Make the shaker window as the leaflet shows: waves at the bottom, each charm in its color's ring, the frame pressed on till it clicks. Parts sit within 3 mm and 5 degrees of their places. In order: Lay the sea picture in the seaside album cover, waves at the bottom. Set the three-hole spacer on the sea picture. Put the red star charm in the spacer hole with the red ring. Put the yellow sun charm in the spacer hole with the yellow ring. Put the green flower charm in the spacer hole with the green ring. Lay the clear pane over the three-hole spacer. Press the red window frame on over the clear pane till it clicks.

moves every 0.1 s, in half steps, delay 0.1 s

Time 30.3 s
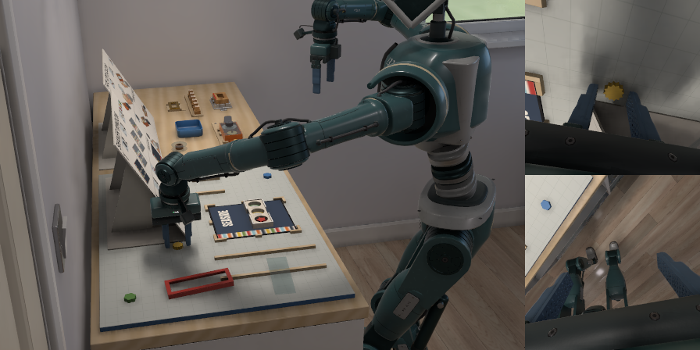C524 R539655754500600501539499592110e594611803 L443711628496598520402500479038e507631583

L500500500500500500481
hold
hold
hold
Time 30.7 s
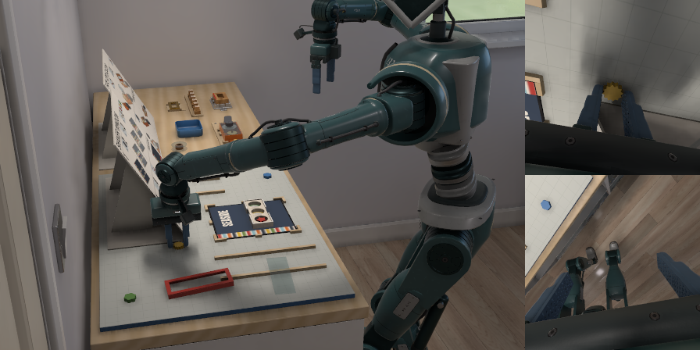C524 R539654754500600501539499592110e594611803 L443711628496598520402500479025e507631583

hold
hold
L500500500500500500493
L498500501500500500504
L497500499e497494503
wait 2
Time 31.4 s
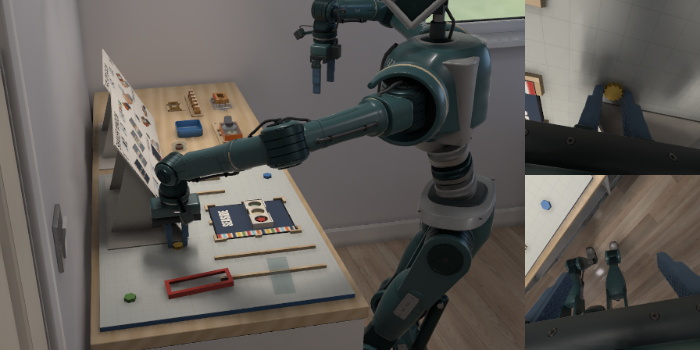C524 R539655754500600501539499592110e594612803 L443711628496598520402500479024e506630583

hold
hold
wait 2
L504472499
L512444498500498500500
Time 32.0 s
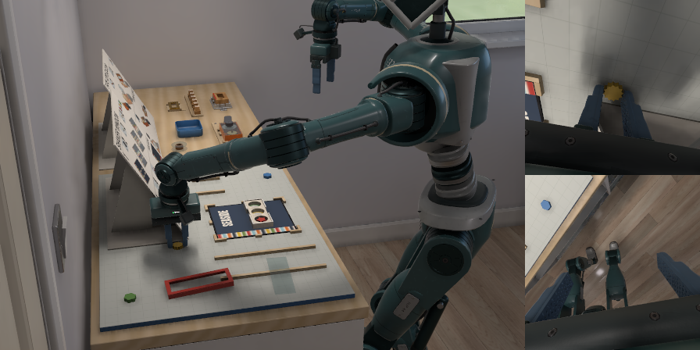C524 R539655754500600501539499592110e594612803 L443711628496598520402500479024e506630583

L544438496498494501500
L576448497498490501500
L591470521500488500500
L592492550501488497500
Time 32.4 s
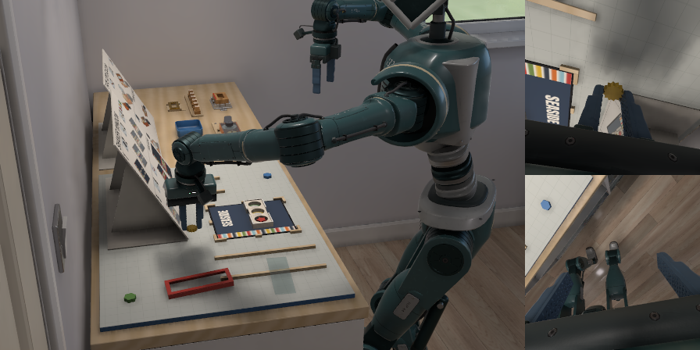C524 R539654754500600501539499592110e594612803 L454698628493598520404499473024e513625574

L584500573499488498500
L575502585499488498500e485488517
L571504591499488498500
L569508589500488500500
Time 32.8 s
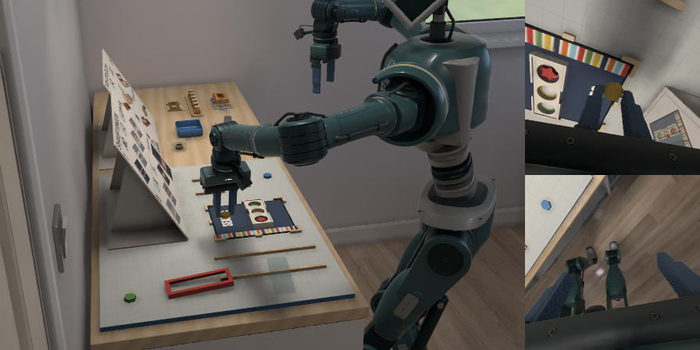C524 R539654754500600501539499592110e594612803 L472698644493598518406499465024e515624572

L567518586500488500500
L561524580500488500500
L548524565502490499500
L535520547502494499500
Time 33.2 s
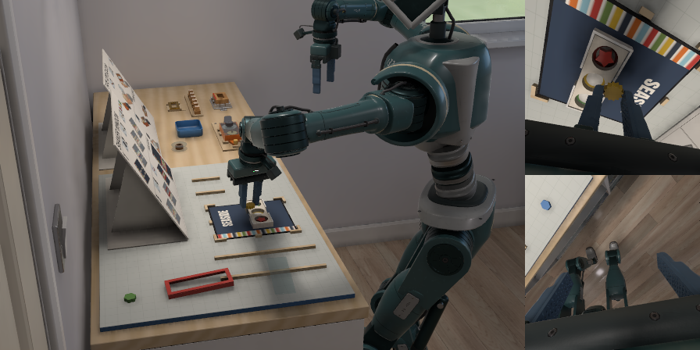C524 R539655754500600501539499592110e594612803 L486702663491598517410499457024e506624583

L519512523
L507504506500498500500
hold
hold
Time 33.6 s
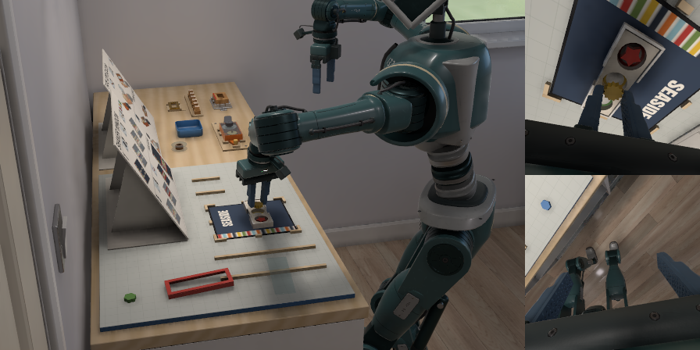C524 R539654754500600501539499592110e594612803 L490704667490598517411499455024e503626588

L497510499e498494505
L497520499e497500503
L497518499
L499514498
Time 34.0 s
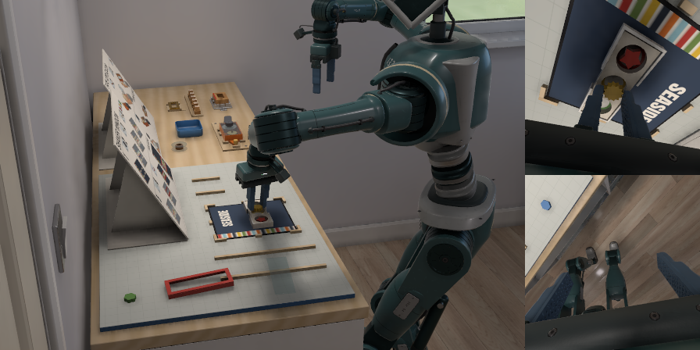C524 R539655754500600501539499592110e594612803 L489707667491598517411499454024e503626589

L500506500
hold
hold
L500500500500500500508
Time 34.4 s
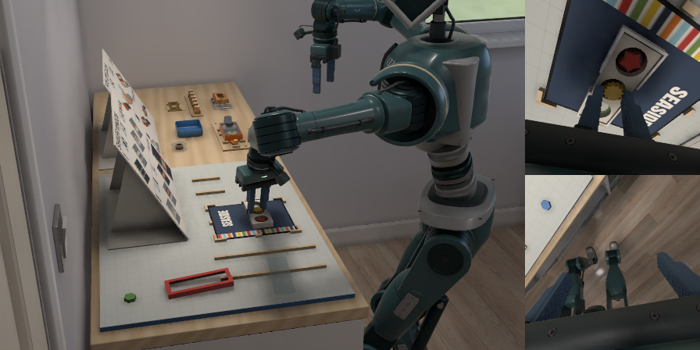C524 R539655754500600501539499592110e594612803 L489708667490598517411499454024e503627589

hold
L500500500500500500510
L500500500500500500505
hold
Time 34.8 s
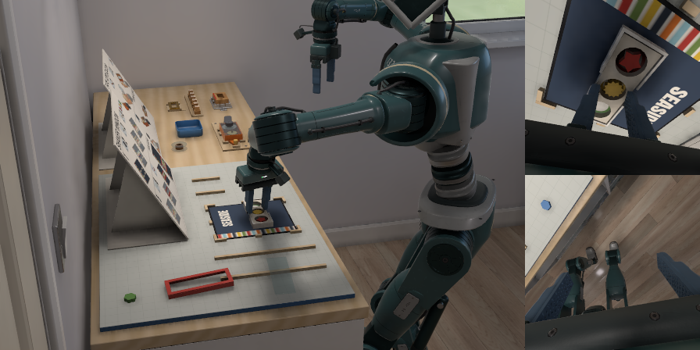C524 R539654754500600501539499592110e594612803 L489708667490598517411499454034e503627589

hold
hold
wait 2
L493478488499506498500
L480458471497514497500
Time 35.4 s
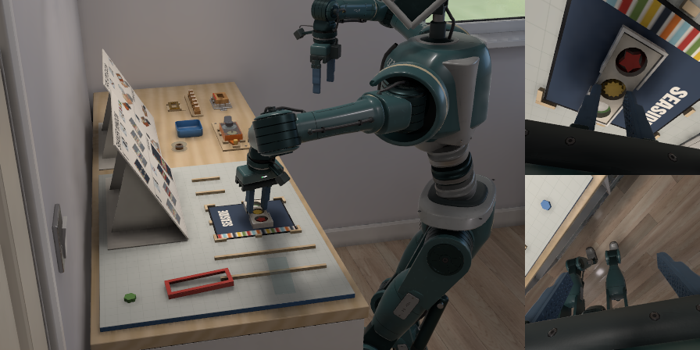C524 R539655754500600501539499592110e594612803 L489708667491598517411500455030e503627589

L461458442493528498500
L443468419490542497508
L434476405488546496500
L432482402486548497500
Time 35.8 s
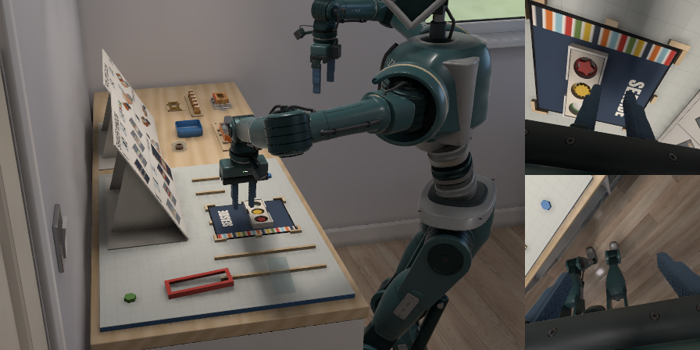C524 R539654754500600501539499592110e594612803 L479699653496599513402499478034e508623580

L432488402487550499500e517496478
L430494401487550501500e513496484
L430498401488550502500e509496490
L430500401488550502500
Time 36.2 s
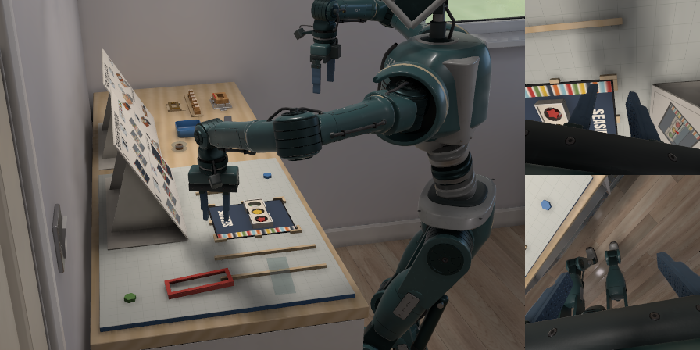C524 R539655754500600501539499592110e594612803 L464697630500600504401500515038e512623575

L428500401486550503500
L427502399487550505500
L426502402490550506500
L426504402490550508500
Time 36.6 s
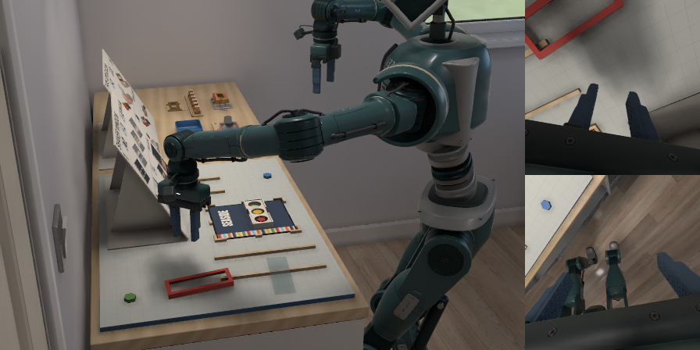C524 R539654754500600501539499592110e594612803 L449697608498600496413500550038e513623574

L427510404488550509500
L426516406489550511500e484508519
L427526410491550510500
L434532416494546511500
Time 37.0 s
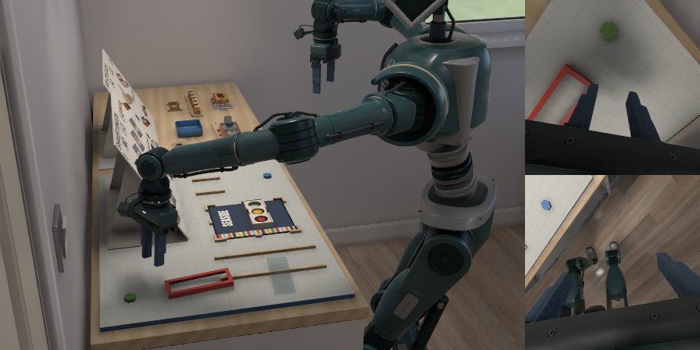C524 R539654754500600501539499592110e594612803 L433700587489599491438500578038e511625577

L446530433495536508500
L461522453497526508500
L477512479498516505500
hold
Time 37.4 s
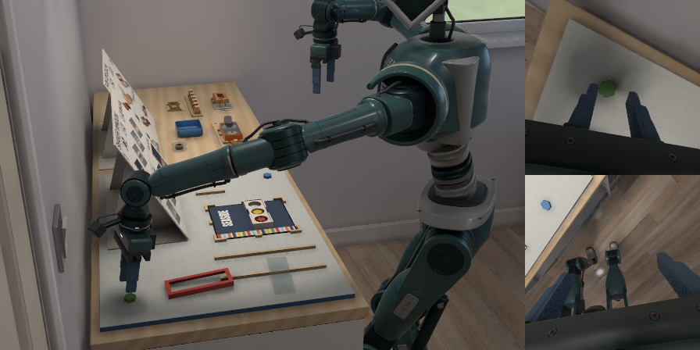C524 R539655754500600501539499592110e594612803 L423705573482598492458500591038e506632584

hold
hold
L505514496
L509526495
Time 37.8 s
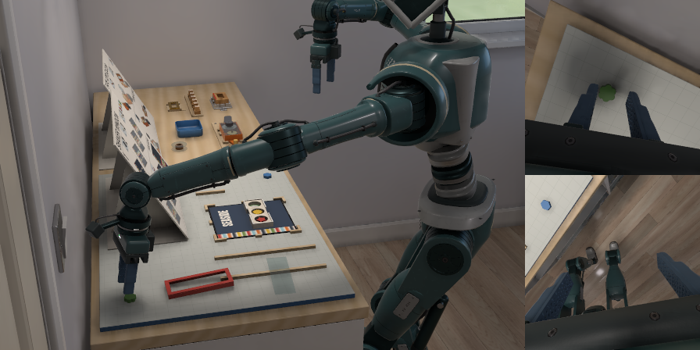C524 R539654754500600501539499592110e594612803 L423706573481598492460500591038e505632585

L507528495
L504524499
L501514502
hold
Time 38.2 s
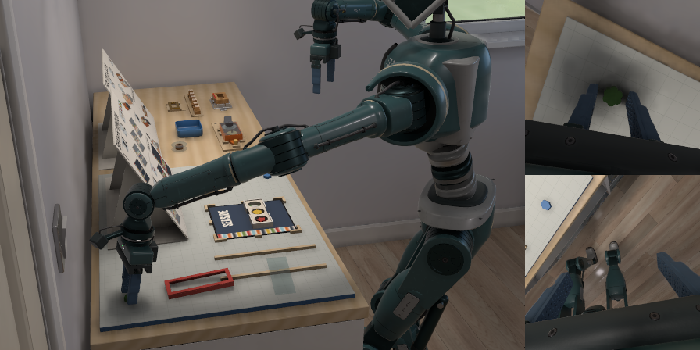C524 R539654754500600501539499592110e594612803 L424711572481598491459500591038e506635584

L500500500
L500500500500500500480
hold
L500500500
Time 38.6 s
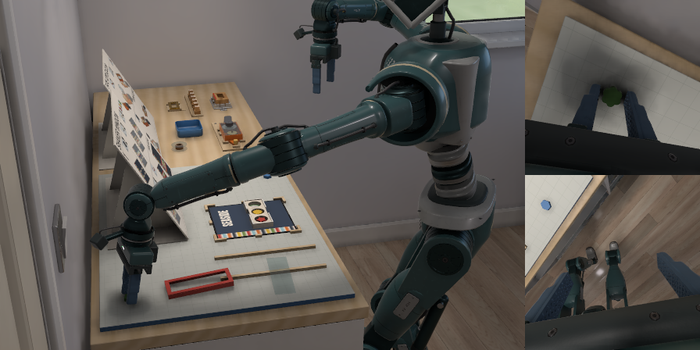C524 R539654754500600501539499592110e594612803 L424711572481598491459500591028e506635585

hold
hold
L500500500500500500494
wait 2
L504472505
L510448515500496500500
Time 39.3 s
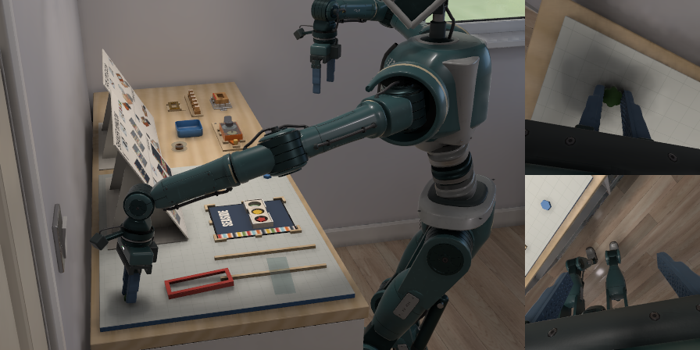C524 R539654754500600501539499592110e594612803 L424711572481598491459500591023e506635585

L527448541500490500500
L544462569500484500500
L554470584500480500500
L559472593500478500500
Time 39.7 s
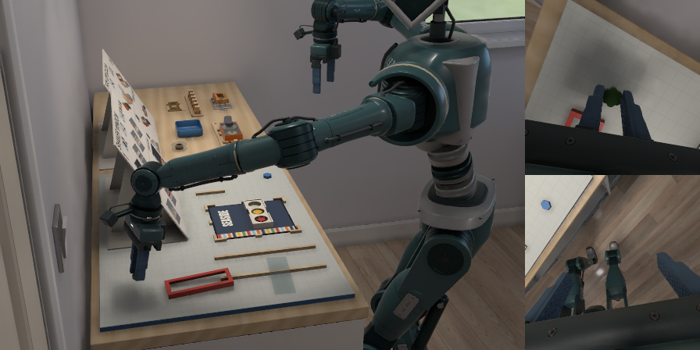C524 R539655754500600501539499592110e594612803 L430701581481598490453500588023e511627576

L561478597499476498500e510476492
L561486599501476497500
L562494600502476499500
L562500600500476500500
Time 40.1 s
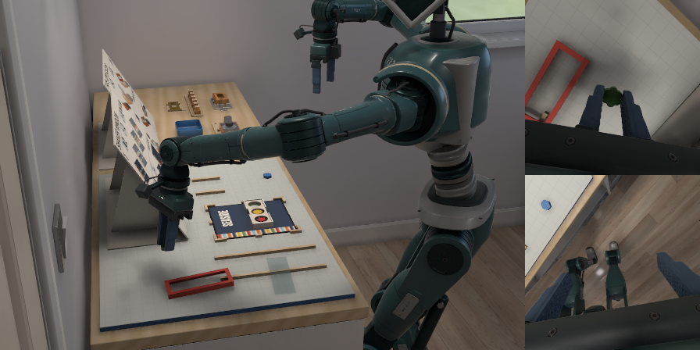C524 R539654754500600501539499592110e594611803 L442696602483598487439500579023e514623573

L562500600500478500500
L562500600499478498500
L561500599501476497500e471488541
L561502599502476499500
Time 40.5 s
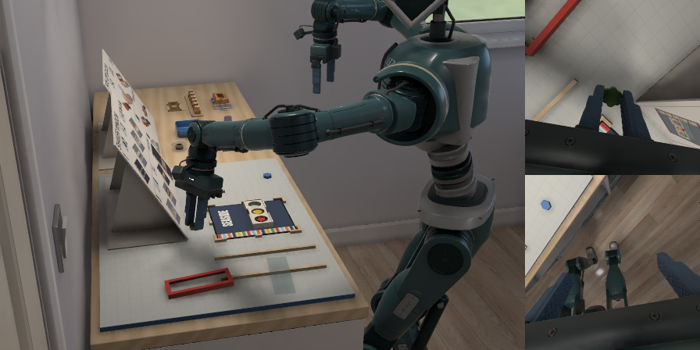C524 R539655754500600501539499592110e594611803 L456696625486598484426500567023e510622578

L561502599500476500500
L563504598500476500500
L561510599500476500500
L561516599500478500500e466502584
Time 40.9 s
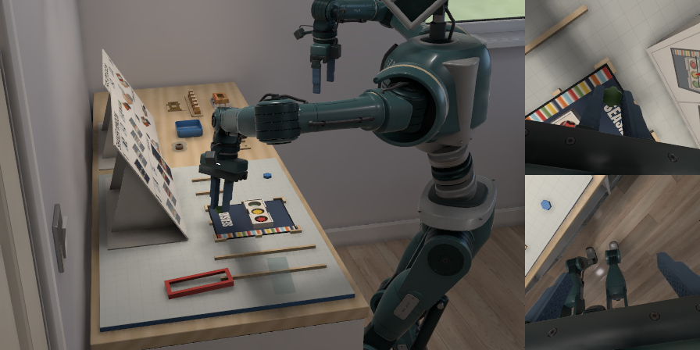C524 R539654754500600501539499592110e594612803 L469697647489598482415500553023e502620591

L560522595502478499500e471504586
L556526590502478499500
L546526575502482499500
L532520556501486502500
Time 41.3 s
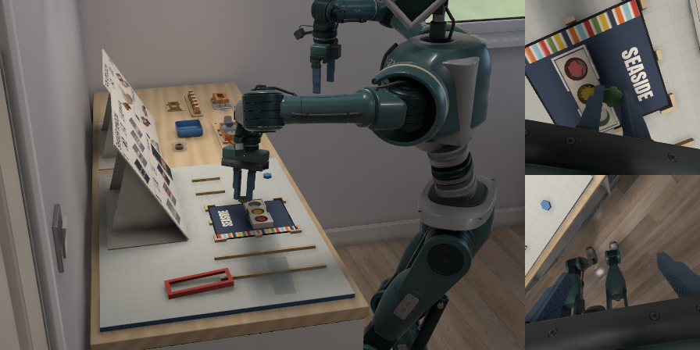C524 R539655754500600501539499592110e594612803 L483701668493598480407501537023e496622609

L518512531
L507504512502498499500
hold
hold
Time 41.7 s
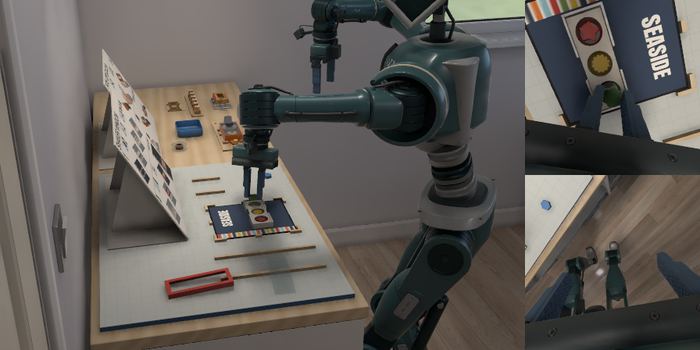C524 R539655754500600501539499592110e594612803 L487704676494598480405500531023e494624617

L502510499
L504518500
L502518499
L500512500
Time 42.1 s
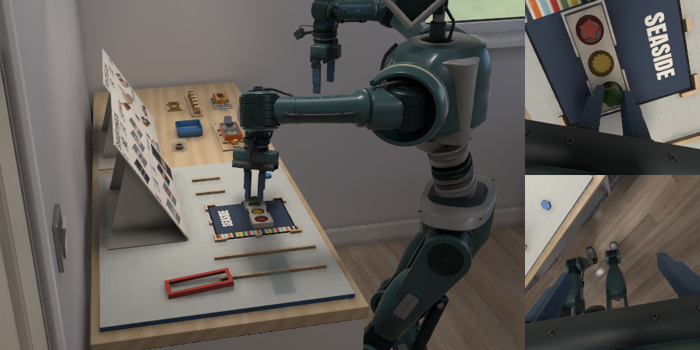C524 R539654754500600501539499592110e594612803 L488706676494598480405500531023e494625618

L500508500
hold
hold
hold
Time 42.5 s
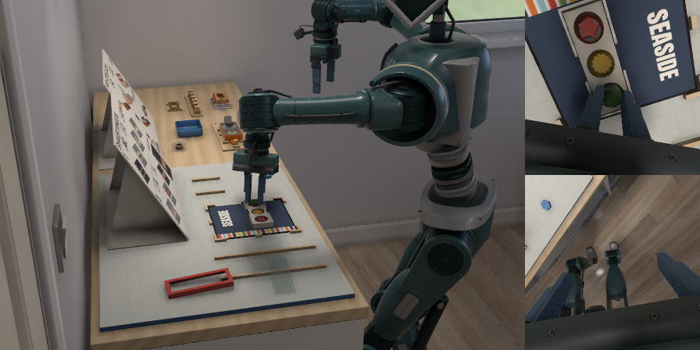C524 R539654754500600501539499592110e594612803 L488708676494598480405500531023e494626618

L500500500500500500508
hold
L500500500500500500510
L500500500500500500506
hold
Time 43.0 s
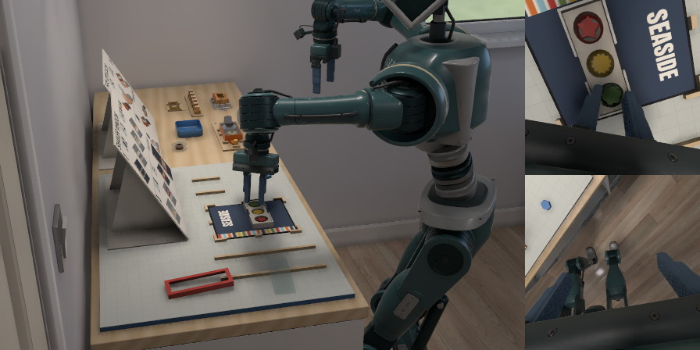C524 R539655754500600501539499592110e594612803 L487708676494598480405500531031e494626618

L502500499
hold
hold
L502480484500498500500
L505460464502494499500
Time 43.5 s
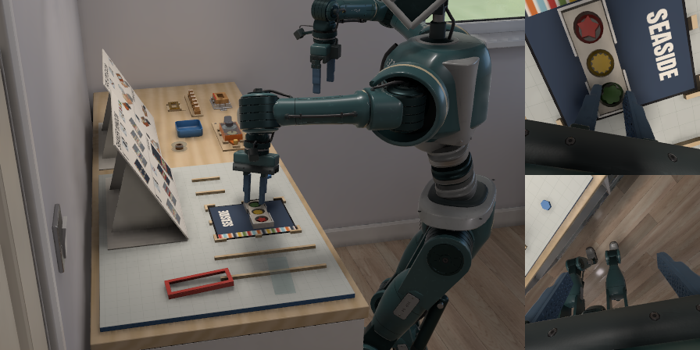C524 R539655754500600501539499592110e594612803 L488708676494598480405500531029e494626618

L513458433508488499500
L519466405510484498531
L520476391511482496500
L522486389511482496500
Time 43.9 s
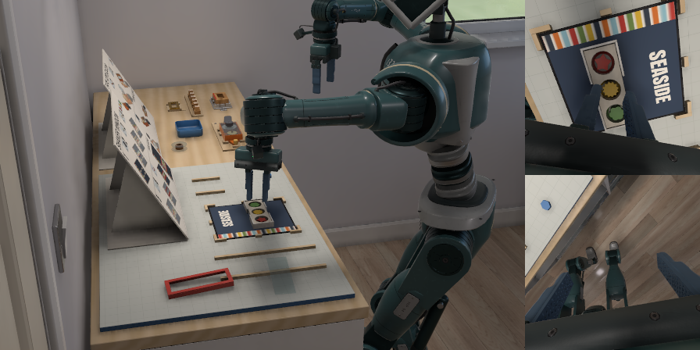C524 R539655754500600501539500592110e594612803 L490700662496599485403499524033e498622600

L523494386512482498500
L523498386512482498500
L522500389510482498500
L520502390510482498500
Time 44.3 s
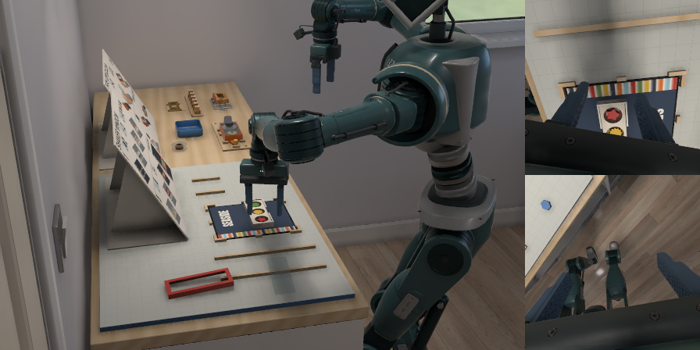C524 R539655754500600501539500592110e594612803 L495698637499600494401500510060e516624571

L519506388511482500500
L519512388511482500500
L519520392511482500500e630524454
L518526401511484500500e617522470
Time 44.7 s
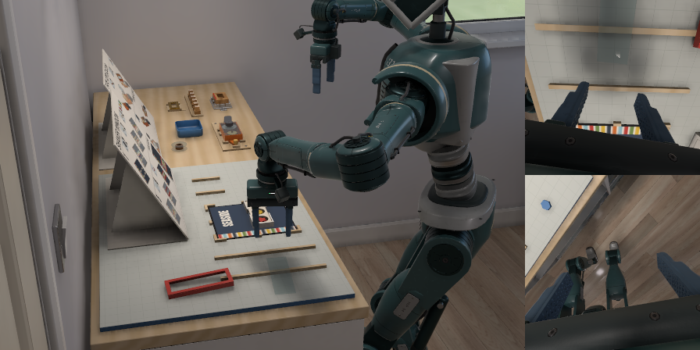C524 R539654754500600501539500592110e594612803 L500699612499600503400499496060e545629552

L513526422509488501500e588516483
L508522443504490500500e554512494
L504512471e523508500
L501504491e504500500
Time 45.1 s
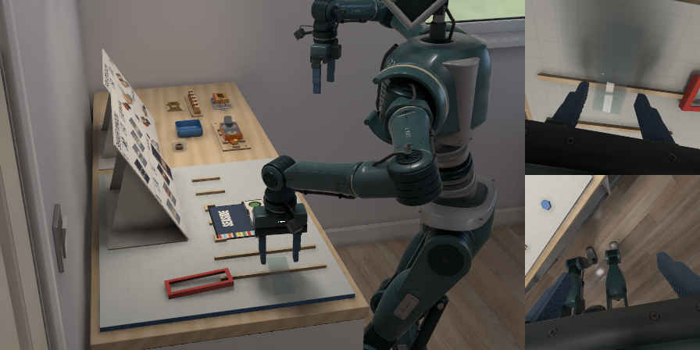C524 R539654754500600501539499592110e594612803 L503704594498600509401499486060e565633548

Le498500501
hold
L500502500
L501514497
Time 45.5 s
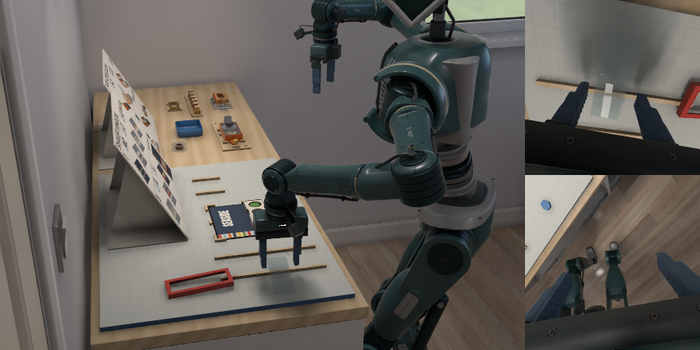C524 R539655754500600501539499592110e594611803 L503705593498600509401499486060e565634548

L502526493
L502528495
L501524497
hold
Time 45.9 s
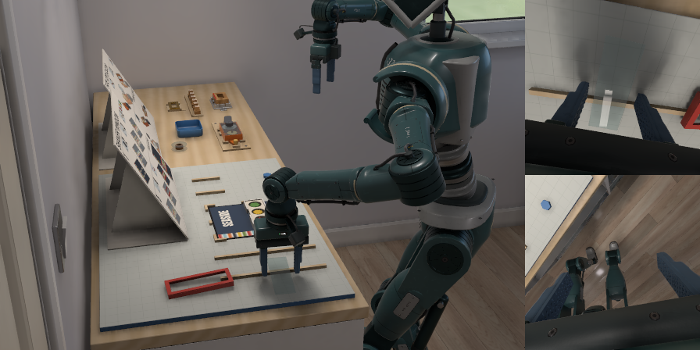C524 R539654754500600501539499592110e594611803 L504710592498600509401499486060e565633548

L500504500
hold
L500500500500500500472
hold
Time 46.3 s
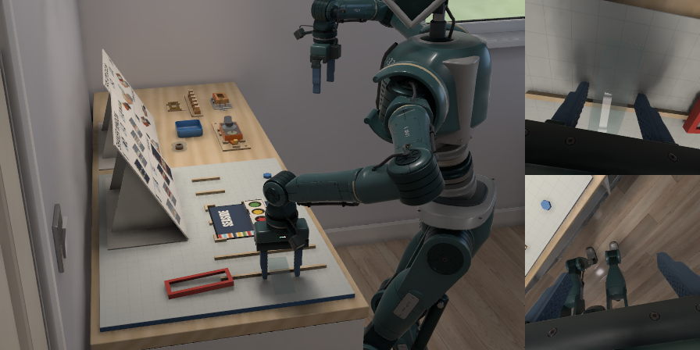C524 R539654754500600501539499592110e594611803 L504711592498600509401499486059e564633548

hold
hold
hold
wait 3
L499472509
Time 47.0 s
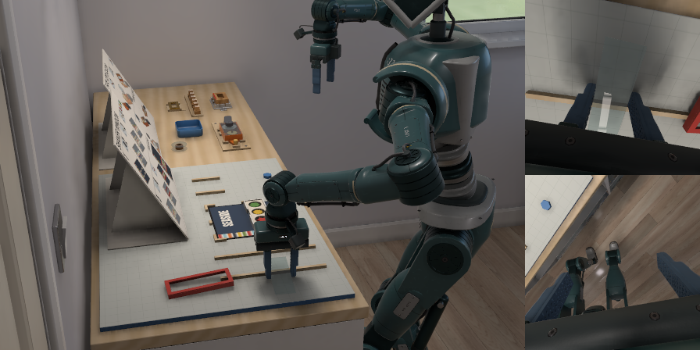C524 R539654754500600501539499592110e594611803 L504711592498600509401499486044e564633548

L496444523499498498500
L491442559497498497500
L483456596497498497500
L480472615494498496500
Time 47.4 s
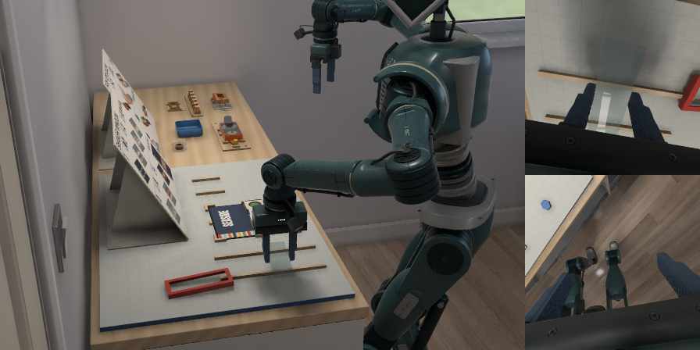C524 R539654754500600501539499592110e594611803 L503702598499600508401500485044e560632548

L479484619494498496500
L480492621496496495500
L480498621496496495500
L480504621496498495500e377474599
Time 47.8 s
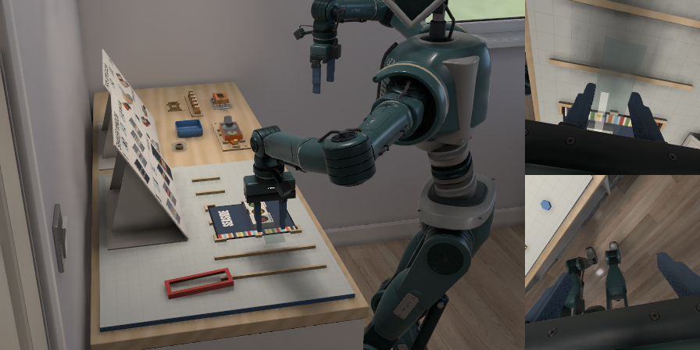C524 R539654754500600501539499592110e594611803 L498698625502600504402503483044e531627558

L479508619497498497500e392478610
L478518616497498497500e408490617
L480528610497498497500e425500612
L485530589497498499500
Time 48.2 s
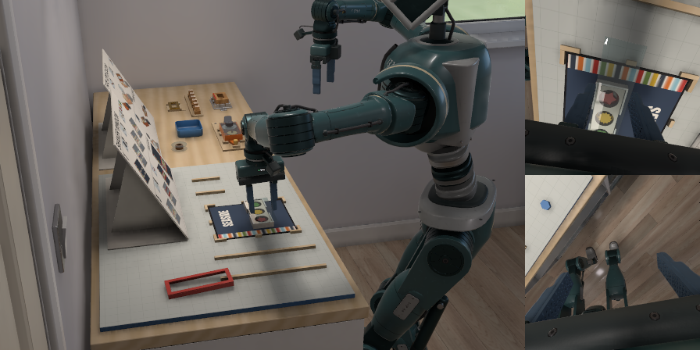C524 R539655754500600501539499592110e594612803 L493700651506600500402506481044e507623582

L489526562497498499500
L494514530
L499504509
L500502500
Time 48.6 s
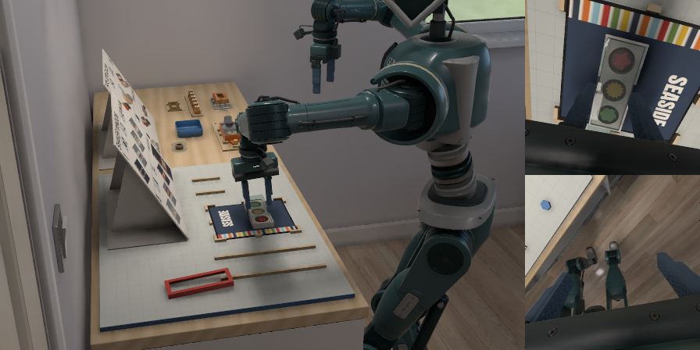C524 R539655754500600501539499592110e594611803 L491705666507600498402507479044e499624598

hold
hold
hold
L499508498
L499514498
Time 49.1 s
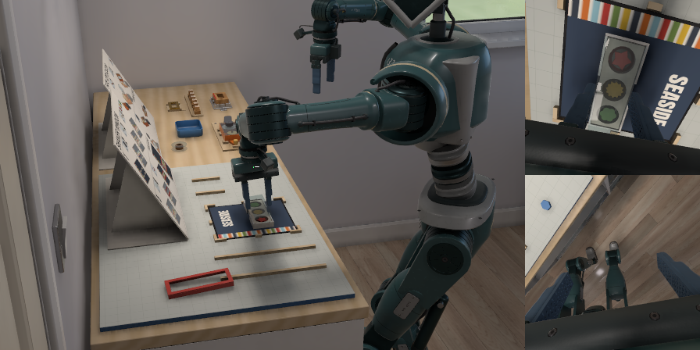C524 R539655754500600501539499592110e594611803 L491705666507600498402507479044e499624598

L500514500
L500508500
L496504501
L493502505
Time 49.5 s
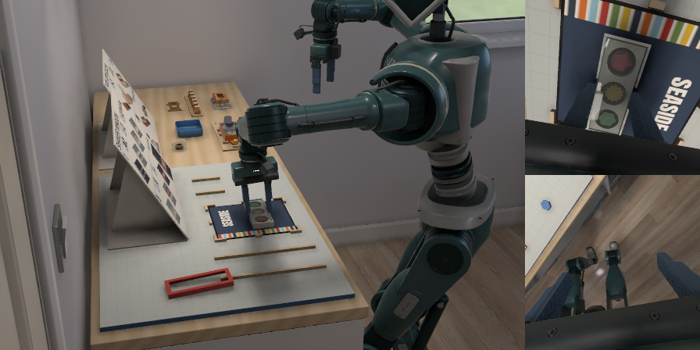C524 R539655754500600501539499592110e594611803 L491708666507600498402507479044e499626598

L495502504501500504500
L498502501503500507500
L500504500502500510500
L500504500501500508500
